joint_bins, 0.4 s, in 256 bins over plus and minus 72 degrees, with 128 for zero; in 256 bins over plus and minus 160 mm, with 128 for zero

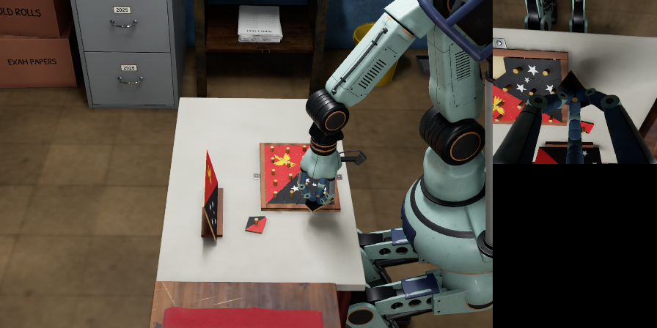R joints -18 -7 134 -6 40 -40, 303 93 68, 0 1 -100, 45 89 1, 4, tips 0 -11 146, 9 5 146, -8 5 146. Torso joints 22. Base. Camera 486 1253 1178, -1 -75 -66, -100 0 1

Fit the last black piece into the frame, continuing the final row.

158 121 136 139 126 45 0 128 128 128 128 128 128 128 128 128 128 128 128 128
